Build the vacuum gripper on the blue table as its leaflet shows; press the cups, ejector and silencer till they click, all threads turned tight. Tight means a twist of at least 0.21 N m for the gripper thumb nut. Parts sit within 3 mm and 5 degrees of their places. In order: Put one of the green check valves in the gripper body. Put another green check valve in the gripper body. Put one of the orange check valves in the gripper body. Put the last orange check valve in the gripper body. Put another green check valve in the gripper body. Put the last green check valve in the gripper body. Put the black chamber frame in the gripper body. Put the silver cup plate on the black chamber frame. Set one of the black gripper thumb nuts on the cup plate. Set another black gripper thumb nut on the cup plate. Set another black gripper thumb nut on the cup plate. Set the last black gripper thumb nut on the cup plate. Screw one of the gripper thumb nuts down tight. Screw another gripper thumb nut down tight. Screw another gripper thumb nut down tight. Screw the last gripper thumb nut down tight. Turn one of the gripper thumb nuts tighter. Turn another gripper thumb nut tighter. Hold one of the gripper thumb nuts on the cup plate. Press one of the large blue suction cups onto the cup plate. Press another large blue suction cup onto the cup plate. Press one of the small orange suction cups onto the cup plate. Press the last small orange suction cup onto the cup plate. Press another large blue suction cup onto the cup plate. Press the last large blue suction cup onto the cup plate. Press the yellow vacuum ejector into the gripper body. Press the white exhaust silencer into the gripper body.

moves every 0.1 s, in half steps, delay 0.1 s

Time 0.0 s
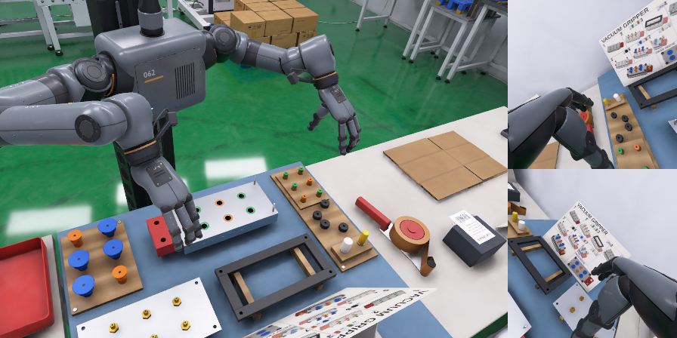C543 R473639358499600500569500428096t517487622i529606624m506607625r482607621e370610386 L563639433500600501431499573096t517513622i529394623m506393625r482393621e555637529

hold
R500498500 L500498500
R500490500e500490500 L500490500e500490500
R500480500e500480500 L500480500e500480500
R500472500e500470500 L499472502e500472500
R499464502e500464500 L499464502e500466500
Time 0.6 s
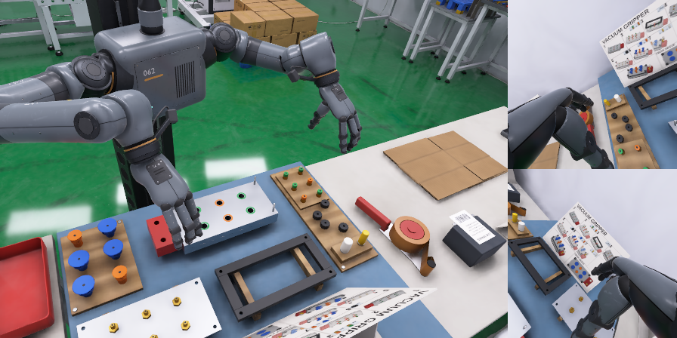C543 R473636358499600500569500428096t517487622i529606624m506607625r482607621e370606386 L563636432500600501431499573096t517513622i529394623m506393625r482393621e555633528

R499454502e500460500 L500456500e501458498
R500450500e503460499 L500450500e502456497
R500456500e503464499 L500456500e501460498
R500464500e500464500 L500464500e500464500
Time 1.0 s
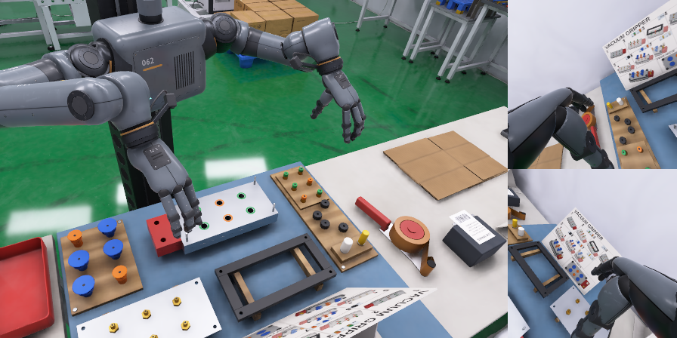C543 R473626358500600500569500427096t517487622i529606624m506607625r482607621e370598386 L563626433500600500431499573096t517513622i529394623m506393625r482393621e555624528

R500466500e500464500 L500466500e500464500
R500464500e500464500 L500464500e500464500
R500464500e500464500 L500464500e500464500
R500464500e500464500 L499464502e500466500
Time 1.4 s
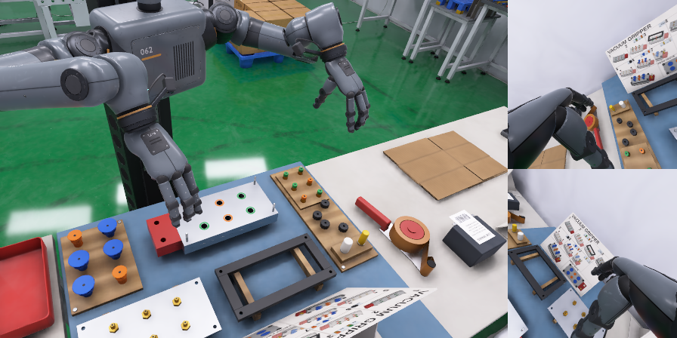C543 R473618358499600500569500427096t517487622i529606624m506607625r482607621e370590386 L563618432500600501431499573096t517513622i529394623m506393625r482393621e555616528

R499466502e500466500 L499466502e499468502
R499462502e500464500 L500462500e500464500
R500464500e500464500 L500464500e500462500
R500466500e500464500 L500466500e500464500
